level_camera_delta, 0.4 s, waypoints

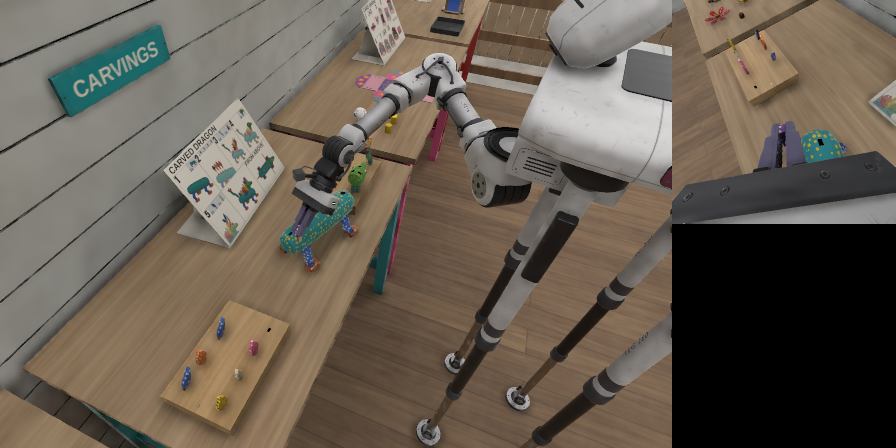R -84 742 696, -45 74 -51, -74 0 67, 7. Base. Camera 933, 1 72 69, 100 -2 0

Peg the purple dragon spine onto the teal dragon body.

R504489548499499500494
